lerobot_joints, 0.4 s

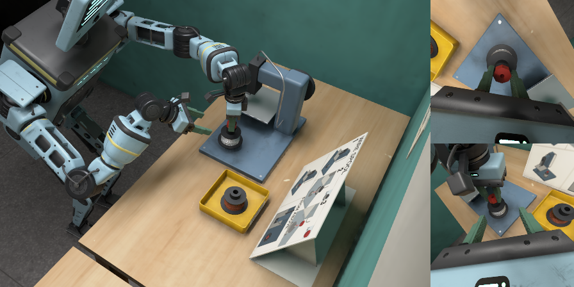R joints 92 18 -40 107 -132 80 16, 609 -12 186, 59 58 -56, 70 -72 0, 70. L joints 127 4 -79 41 -96 101 61, 668 89 121, 0 0 -100, -40 92 0, 35. Torso joints 331. Base. Camera 1027 -905 1164, -26 62 -74, 90 43 4
{"right_j1.pos": 92.0, "right_j2.pos": 17.5, "right_j3.pos": -39.5, "right_j4.pos": 106.8, "right_j5.pos": -132.4, "right_j6.pos": 80.1, "right_j7.pos": 16.1, "right_grip.pos": 64, "left_j1.pos": 126.7, "left_j2.pos": 4.1, "left_j3.pos": -79.3, "left_j4.pos": 41.3, "left_j5.pos": -95.5, "left_j6.pos": 100.8, "left_j7.pos": 60.6, "left_grip.pos": 32, "t1.pos": 331.0, "forward.pos": 0.0, "left.pos": 0.0, "turn_left.pos": 0.0}

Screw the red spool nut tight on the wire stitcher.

{"right_j1.pos": 92.0, "right_j2.pos": 17.5, "right_j3.pos": -39.5, "right_j4.pos": 106.8, "right_j5.pos": -132.3, "right_j6.pos": 80.0, "right_j7.pos": 16.0, "right_grip.pos": 64, "left_j1.pos": 127.1, "left_j2.pos": 4.0, "left_j3.pos": -80.4, "left_j4.pos": 40.8, "left_j5.pos": -94.6, "left_j6.pos": 100.4, "left_j7.pos": 7.4, "left_grip.pos": 0, "t1.pos": 331.0, "forward.pos": 0.0, "left.pos": 0.0, "turn_left.pos": 0.0}
